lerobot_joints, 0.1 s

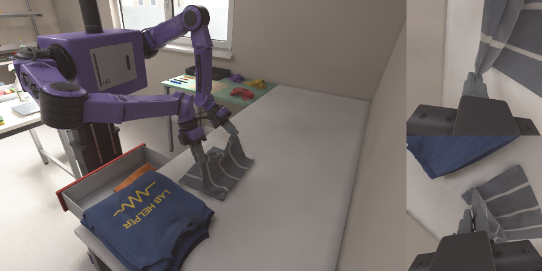R joints 86 26 77 100 -91 -86 -140, 519 -43 933, 32 0 -95, -86 41 -29, 10. L joints 121 3 1 118 -20 59 -108, 545 238 905, 80 -5 -60, -60 5 -80, 3. Torso joints 827. Base. Camera 843 -617 1416, -41 76 -50, 88 48 0
{"right_j1.pos": 85.6, "right_j2.pos": 26.0, "right_j3.pos": 76.9, "right_j4.pos": 99.9, "right_j5.pos": -90.7, "right_j6.pos": -85.7, "right_j7.pos": -140.1, "right_grip.pos": 11, "left_j1.pos": 120.5, "left_j2.pos": 2.7, "left_j3.pos": 0.7, "left_j4.pos": 118.0, "left_j5.pos": -20.3, "left_j6.pos": 58.9, "left_j7.pos": -108.3, "left_grip.pos": 3, "t1.pos": 826.9, "forward.pos": 0.0, "left.pos": 0.0, "turn_left.pos": 0.0}

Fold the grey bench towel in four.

{"right_j1.pos": 83.8, "right_j2.pos": 26.8, "right_j3.pos": 75.1, "right_j4.pos": 103.6, "right_j5.pos": -95.0, "right_j6.pos": -85.1, "right_j7.pos": -138.6, "right_grip.pos": 3, "left_j1.pos": 116.3, "left_j2.pos": 1.5, "left_j3.pos": 0.0, "left_j4.pos": 119.1, "left_j5.pos": -23.4, "left_j6.pos": 68.1, "left_j7.pos": -110.1, "left_grip.pos": 6, "t1.pos": 825.2, "forward.pos": 0.0, "left.pos": 0.0, "turn_left.pos": 0.0}
